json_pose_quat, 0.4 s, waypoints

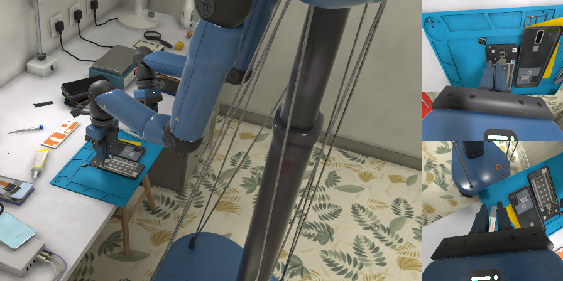R 349 -146 62, -34 33 -88, 25 93 26, 22. L 423 60 48, 0 0 -100, -21 -98 0, 7. Base. Camera -130 1092 989, 17 -79 -59, -94 -30 13
{"right": {"position": [0.349, -0.146, 0.062], "rotation": [0.192, -0.100, -0.964, -0.154], "gripper": 0.022}, "left": {"position": [0.423, 0.060, 0.048], "rotation": [0.000, 0.994, -0.106, -0.001], "gripper": 0.007}, "base": [0.000, 0.000, 0.000]}

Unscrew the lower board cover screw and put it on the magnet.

{"right": {"position": [0.349, -0.146, 0.063]}, "left": {"position": [0.423, 0.059, 0.046], "rotation": [0.000, 0.999, -0.045, -0.001], "gripper": 0.000}}
